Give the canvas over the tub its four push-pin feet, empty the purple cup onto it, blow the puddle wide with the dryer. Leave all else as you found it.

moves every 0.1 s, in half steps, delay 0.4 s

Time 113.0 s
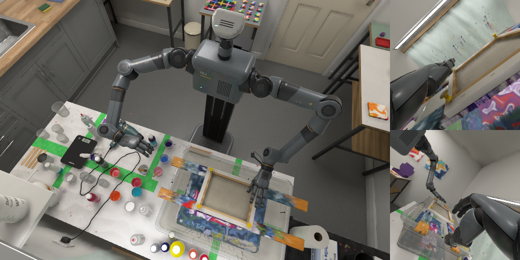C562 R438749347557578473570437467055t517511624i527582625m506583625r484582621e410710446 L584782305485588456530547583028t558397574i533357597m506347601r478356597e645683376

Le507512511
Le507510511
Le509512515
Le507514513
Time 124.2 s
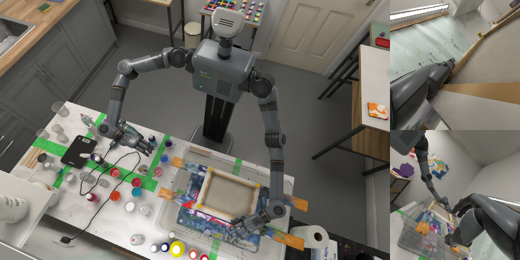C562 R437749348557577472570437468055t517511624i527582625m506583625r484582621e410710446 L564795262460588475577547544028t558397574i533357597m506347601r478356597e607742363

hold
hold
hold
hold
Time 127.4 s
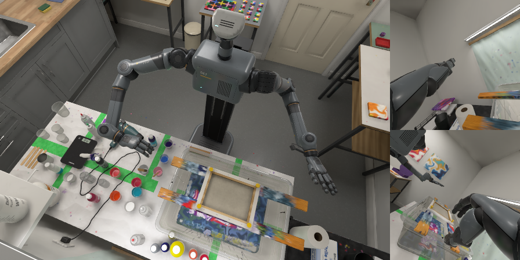C562 R438749347557578473570437467055t517511624i527582625m506583625r484582621e410710447 L645752309487567427468567567028t558397574i533357597m506347601r478356597e634738447

R590530453
R590530453
R587528456
R587528456
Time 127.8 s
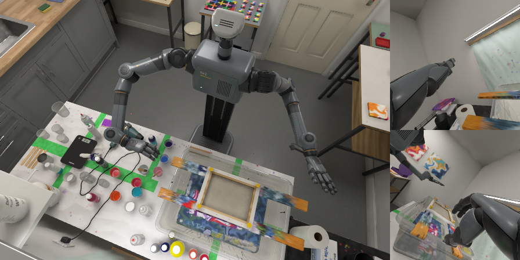C562 R448753342557578473570437467055t517511624i527582625m506583625r484582621e411713443 L645752309487567427469567567028t558397574i533357597m506347601r478356597e634738447

R587528456
R588528455500498500500
R588530455
R587530454
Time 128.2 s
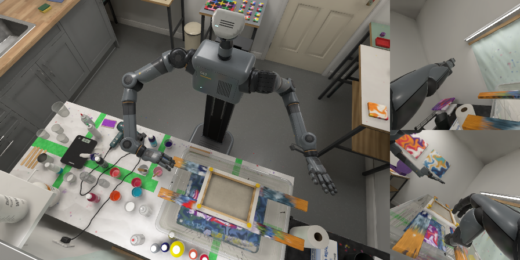C562 R467759331557578473570437467055t517511624i527582625m506583625r484582621e416720434 L645752309487567427469567567028t558397574i533357597m506347601r478356597e634738447

R586530455
R583530458
R578534462
R562542470
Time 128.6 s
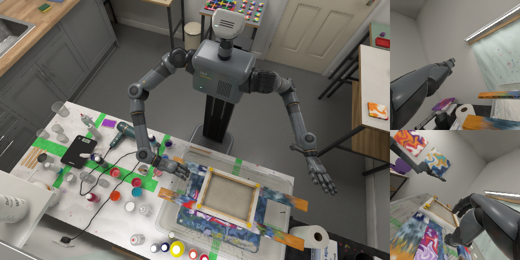C562 R487766321558578475571437468055t517511624i527582625m506583625r484582621e424726422 L645752309487567427469567567028t558397574i533357597m506347601r478356597e634738447

R547552478
R537554485
R534544489
R540528488
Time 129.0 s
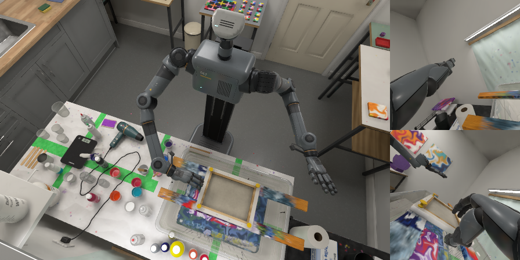C562 R506775311558578475571437468055t517511624i527582625m506583625r484582621e439732408 L646752309487567427469567567028t558397574i533357597m506347601r478356597e634738447

R544514486
R529504489
hold
hold
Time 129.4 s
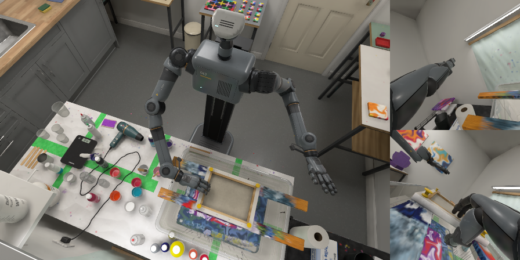C562 R513785308557578474571437467055t517511624i527582625m506583625r484582621e447736405 L645752309487567427469567567028t558397574i533357597m506347601r478356597e634738447

hold
R499500502
R502496501t500502500i500497500m500497500r500497500
R500474500498498499500t500504500i500495500m500495500r500495500
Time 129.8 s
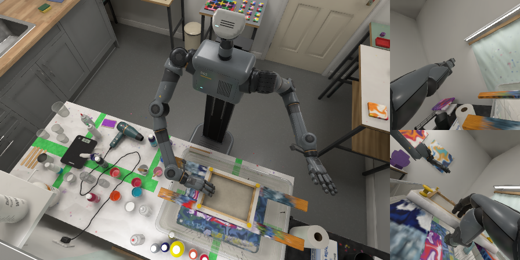C562 R518786306557578474571437467055t517511624i527582625m506583625r484582621e452737403 L646752309487567427469567567028t558397574i533357597m506347601r478356597e634738447

R500450500497498498500t500504500m500495500
R503438500497498498500t500504500i500495500m500495500r500495500
R506434499498496496500t500499500i499494500m500494500r500495500
R508436499i499494500m500494500r500495500
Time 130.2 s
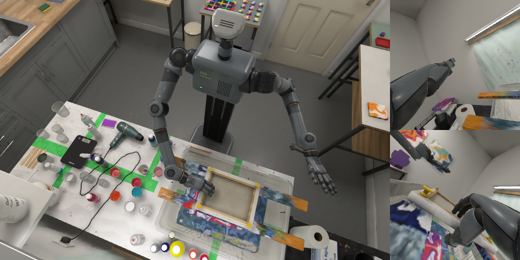C562 R518783306558578474571437468051t517513624i527580625m506580625r484580621e451736403 L646752309487567427468567567028t558397574i533357597m506347601r478356597e634738447

R512438497500496497500i499494500m500494500r500495500
R515440497498496496500i499494500m500494500r500495500
R518440496i499493500m500494500r500495500
R521442496500498497500i499493500m500494500r500495500
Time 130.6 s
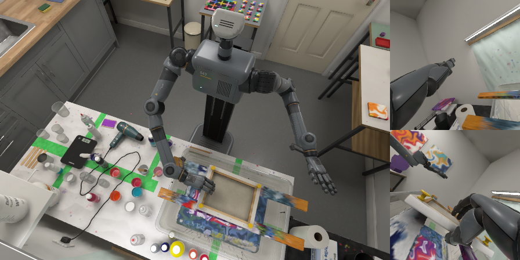C562 R519770306560576474570435470044t516513624i526573625m506573625r485574621e446731402 L645752309487567427469567567028t558397574i533357597m506347601r478356597e634738447

R525442494498496496500i499493500m500494500r500495500
R527446491i499493500m500494500r500495500
R530446491500498497500i499493500m500494500r500495500
R533448490500496497500i499493500m500494500r500494500
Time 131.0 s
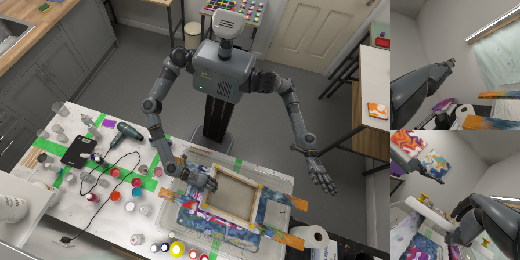C562 R523756305562574475569433473038t516511624i525565625m506566625r486568621e444726400 L645752309487567427469567567028t558397574i533357597m506347601r478356597e634738447

R536450490498496496500i499493500m500494500r500494500
R539452490498498496500i499494499m500494500r501494500
R536456490500498497500m500494500r501494500
R523472493t501510499i500496498m500499499r501491500
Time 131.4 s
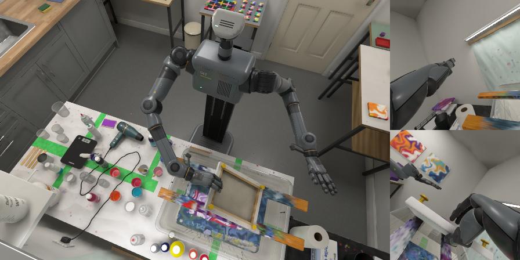C562 R530744302565572476568431475030t516511624i524557625m506559625r486562621e446721396 L645752309487567427469567567028t558397574i533357597m506347601r478356597e634738447

Rt501515499i500495498m500499498r501492500
Rt501520497i499493497m500499497
Rt501516497i499493497
Rt501516497i499489496m500495499r500496498
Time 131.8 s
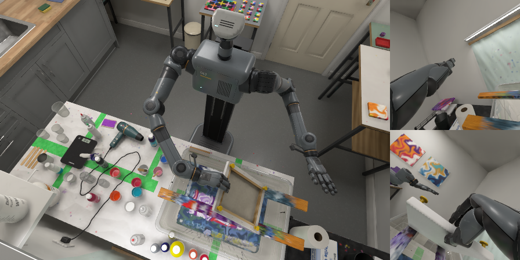C562 R537735300567571476567429476023t517512624i524551624m506553625r487554622e450718392 L646752309487567427468567567028t558397574i533357597m506347601r478356597e634738447

hold
Rt503529492i498481491m500493498r501493497
Rt506548479i498471483m500489494r501492496
R499486502t508556470i497467478m500487492r501492496
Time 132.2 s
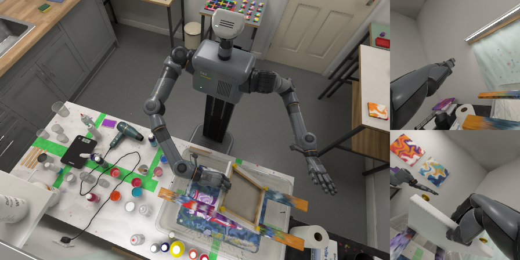C562 R537736300567571476567429476013t517521623i524550624m506552622r487550622e451718392 L645752309487567427469567567028t558397574i533357597m506347601r478356597e634738447

R499462502501502498500t508558468m500486492r501492496
R496448502506508495500t509557467i497466477m500484492
R490452503514516488500
R486462505522524479500t509556468i497465476m500483490r501491495
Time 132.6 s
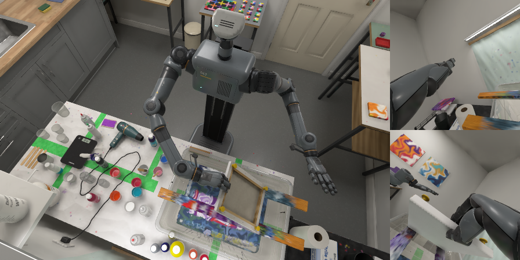C562 R537735300567571476567429477010t517521623i524548624m506548622r487548621e451718392 L645752309487567427469567567028t558397574i533357597m506347601r478356597e634738447

R484468505531530471500
R484464505536534467500t508555469i497464475m500482488
R485458506539536467500
R484460508540534468500
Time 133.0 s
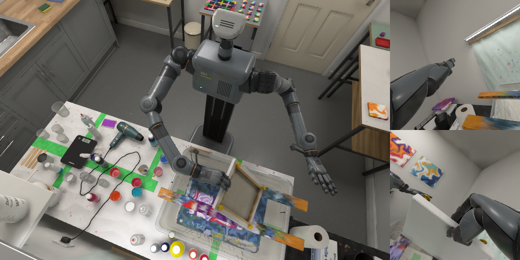C562 R536725300570567476557427462009t517523623i524549625m506549624r487548622e445716394 L646752309487567427469567567028t558397574i533357597m506347601r478356597e634738447

R484466508541532466500
R484474505541530466500
R484486505543528468500
R485498506546528467500
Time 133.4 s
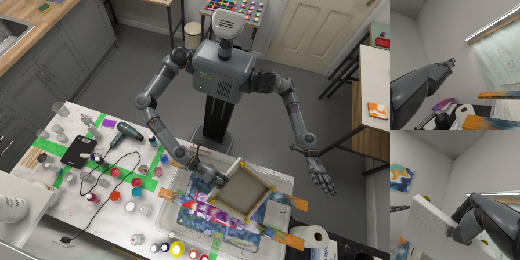C562 R533718301578557474529431434009t517523623i524549625m506549624r487548621e439717399 L645752309487567427469567567028t558397574i533357597m506347601r478356597e634738447

R484508505546526467500
R485516503546524467500i497464475m500482488r501493497
R485524503547522466500
R484530505549520467500
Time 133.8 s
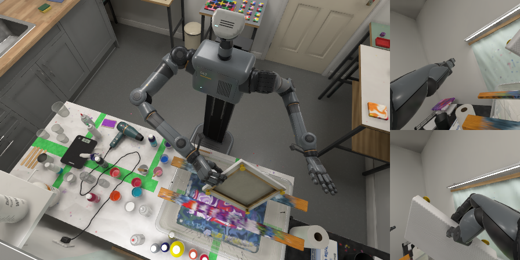C562 R529713302584546472496453412009t517523623i524549625m506548624r487547621e433714403 L645752309487567427469567567028t558397574i533357597m506347601r478356597e634738447

R484532505549520467500e489490507
R485532503550518468500e492488504
R483534502550514468500e495494504
R484538505550514468500e495502506
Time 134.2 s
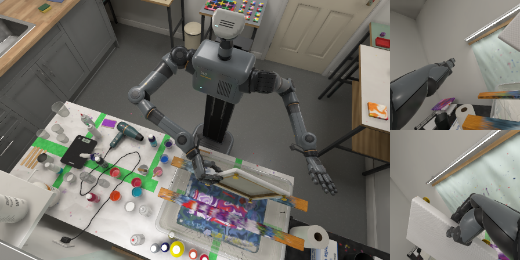C562 R525718303590533470470497405009t517523623i524549624m506548624r487547621e430714406 L645752309487567427469567567028t558397574i533357597m506347601r478356597e634738447

R484544505552512469500e495502506
R485552503553510468500e496494502
R485560503553508468500e496486499
R483566502553508471500e496478495
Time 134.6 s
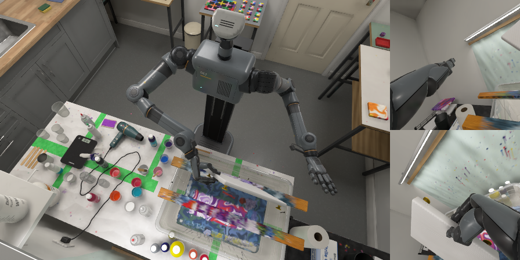C562 R522725304592523469463534414009t517523623i524549624m506548623r487547621e428712407 L645752309487567427469567567028t558397574i533357597m506347601r478356597e634738447

R482570501553506471500e501482493
R482574501555506472500m500482488r500495497
R482578504555504472500
R482580504557502473500
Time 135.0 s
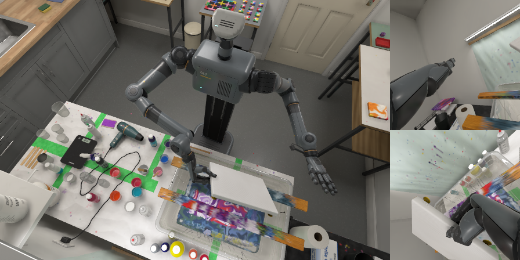C562 R519737305594512469470573438009t517522623i524548624m506548623r487547621e427711407 L645752309487567427469567567028t558397574i533357597m506347601r478356597e634738447

R485580503557502473500
R490558503544502479500
R498526503521500489500
R500504503
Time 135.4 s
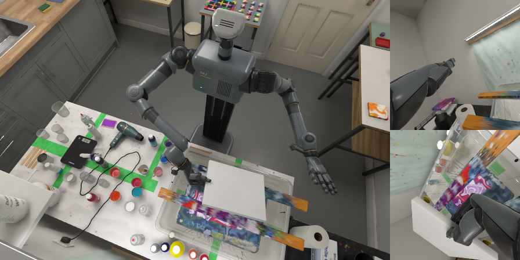C562 R515754306595504468487596474009t517522623i524548624m506547623r487547620e429710405 L645752309487567427469567567028t558397574i533357597m506347601r478356597e634738447

hold
hold
R500498500500500497500
Rm500482488r500496498
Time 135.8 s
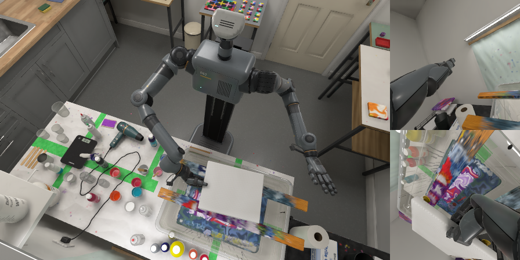C562 R514764306595500468499600500009t517522623i524548624m506547623r487547621e434717403 L645752308487567427469567567028t558397574i533357597m506347601r478356597e634738447

hold
R499510502496504495500
R497534500492510494500
R496554499491512493500
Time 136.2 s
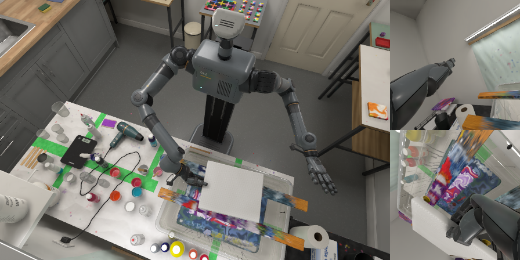C562 R514764306595500468500600500009t517522623i524548624m506547623r487547621e434717403 L645752309487567427469567567028t558397574i533357597m506347601r478356597e634738447

R496556499490512490500
R498548499492512491500 L500500500
R498540499
R500532500498504496500
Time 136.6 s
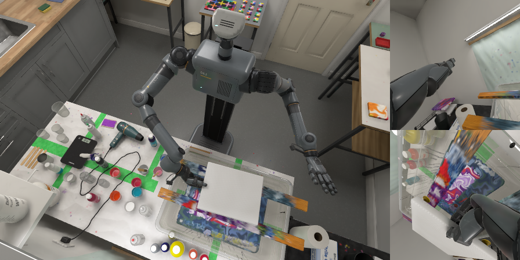C562 R513769306593497464501600496009t517522623i524548624m506547623r487547621e434719404 L645752309487567427468567567028t558397574i533357597m506347601r478356597e634738447

R502526501498502493500
R500516500
R499506502498500496500
hold
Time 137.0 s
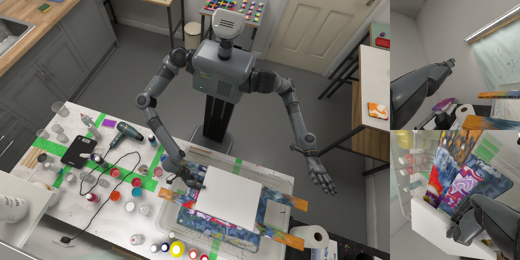C562 R513780306590492458505600492009t517522623i524548624m506547623r487547621e437728408 L645752309487567427469567567028t558397574i533357597m506347601r478356597e634738447

Rm500481487r500496499
hold
hold
hold
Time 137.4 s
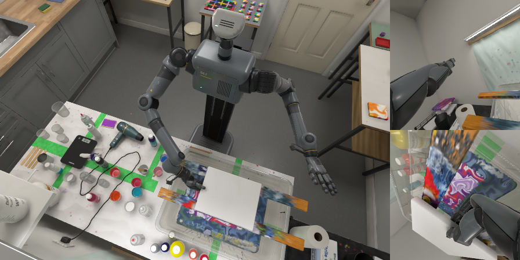C562 R513782306590490458507599490009t517522623i524548624m506547623r487547621e438731408 L645752309487567427469567567028t558397574i533357597m506347601r478356597e634738447

R500498500500500500500t506546480i498472483m500485490r500497498
R500498500498500499500t501517497i499490496m500495497r500499499
Rt500499500i500501500m500501500r500501500
Ri500501500r500502500
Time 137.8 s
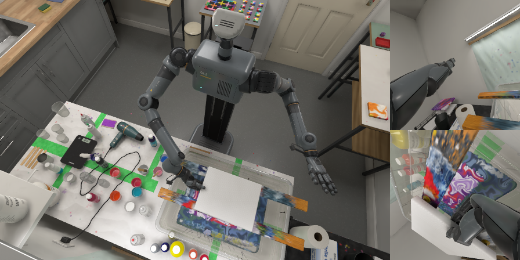C562 R512782306590490458507599490009t517522623i524548624m506547623r487547621e438731408 L645752309487567427469567567028t558397574i533357597m506347601r478356597e634738447

Rt500500499i500502500m500502500r500503500
R499500502t500500499i500504500m500503500r500503500
R488498506i501513501m500509500r499509500
R471496511t500499500i502523500m500517501r498519501
